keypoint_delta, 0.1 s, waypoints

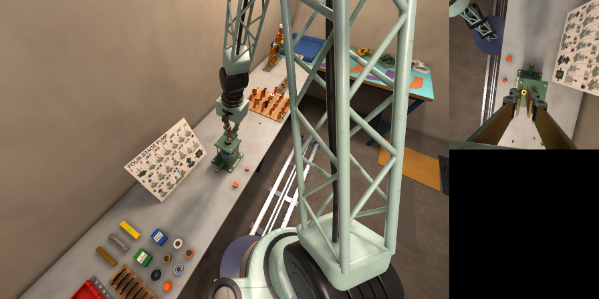R 31 665 551, 0 100 2, -85 -1 53, 12. Base. Head -2 55. Camera 1761, 0 82 58, 100 0 0

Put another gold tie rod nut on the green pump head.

R502522485490500500510500488 B500500500 E503500
